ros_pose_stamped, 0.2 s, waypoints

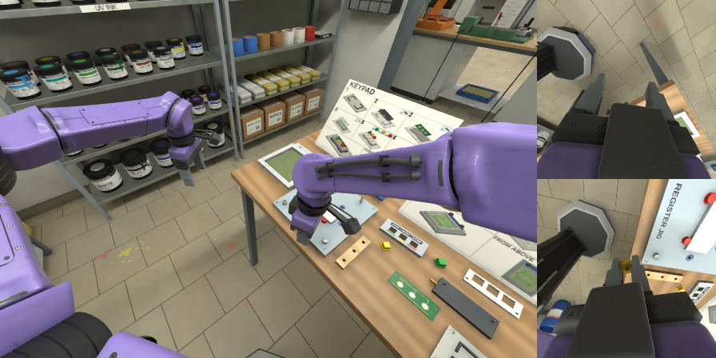R 418 11 997, 0 -1 -100, 96 -26 0, 19. L 529 378 1012, 0 0 -100, 100 8 0, 68. Base. Head 16 45. Camera 129 25 1471, 68 19 -71, 27 -96 0
right_pose: {position: {x: 0.4181, y: 0.0111, z: 0.9966}, orientation: {x: 0.795, y: 0.607, z: -0.003, w: 0.002}}
right_gripper: {position: 0.0187}
left_pose: {position: {x: 0.5289, y: 0.3785, z: 1.0118}, orientation: {x: 0.679, y: 0.734, z: -0.001, w: 0.001}}
left_gripper: {position: 0.0678}
base: {forward: 0.0000, left: 0.0000, turn_left: 0.000}
head: {pan: 0.278, tilt: 0.785}

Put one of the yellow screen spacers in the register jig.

right_pose: {position: {x: 0.4170, y: 0.0088, z: 0.9964}, orientation: {x: 0.795, y: 0.607, z: -0.002, w: 0.001}}
right_gripper: {position: 0.0000}
left_pose: {position: {x: 0.5296, y: 0.3754, z: 1.0126}, orientation: {x: 0.679, y: 0.734, z: 0.000, w: 0.000}}
base: {forward: 0.0035, left: 0.0000, turn_left: 0.011}
head: {pan: 0.276, tilt: 0.787}
